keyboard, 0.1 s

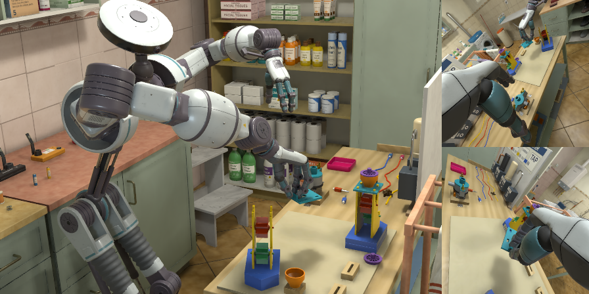R 187 721 1654, 10 99 3, 92 -11 37, 1, tips 21 46 153, 30 65 155, 5 68 154. L 187 590 2171, 0 100 -1, -39 1 92, 119, tips 22 14 152, 30 -130 154, 6 -130 154. Camera 1784, -1 33 94, 100 4 0

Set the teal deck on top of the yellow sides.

R> a6 r5 s7 q3 x1
